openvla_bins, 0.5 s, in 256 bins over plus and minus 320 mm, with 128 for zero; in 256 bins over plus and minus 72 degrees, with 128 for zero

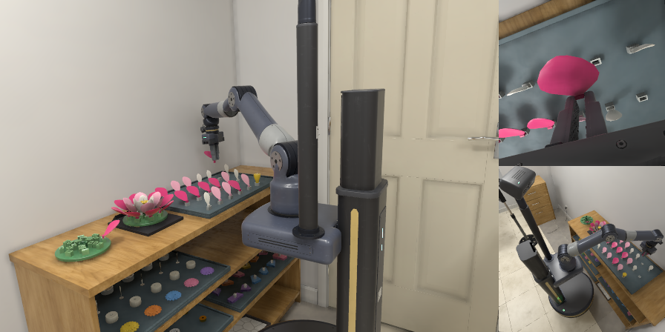R -164 -41 1684, 10 98 18, 57 -21 79, 11. Base. Camera 468, -4 -97 -22

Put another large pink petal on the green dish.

102 137 80 130 151 134 18 128 128 128
